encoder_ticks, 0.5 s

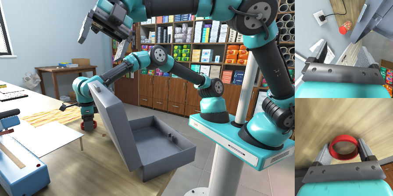R joints -7 60 59 -22 65 17, 806 -207 21, 1 0 -100, 0 -100 0, 73. L joints -28 42 62 -50 76 -46, 763 107 376, 42 36 -83, -88 -6 -47, 85. Camera 828 512 370, -40 -86 -30, -91 42 2
1969,2735,2716,1797,2785,2243,73,1732,2530,2750,1475,2918,1530,85

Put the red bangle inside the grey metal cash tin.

1936,2620,2854,1797,2775,2281,70,1732,2530,2750,1475,2918,1530,85
